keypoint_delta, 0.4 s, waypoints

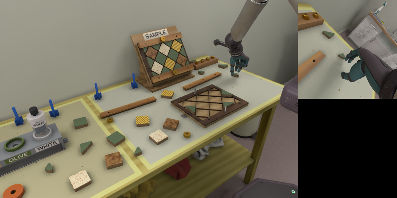R 454 550 1127, 0 100 0, 71 0 70, 42, tips 15 18 125, 24 76 126, 6 75 125, -10 39 65, -21 38 59. Base. Camera 610, -2 53 84, 100 4 0

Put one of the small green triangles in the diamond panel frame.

R531518552505500502494500501t499500500i500499500m500500500r500500500l500501501
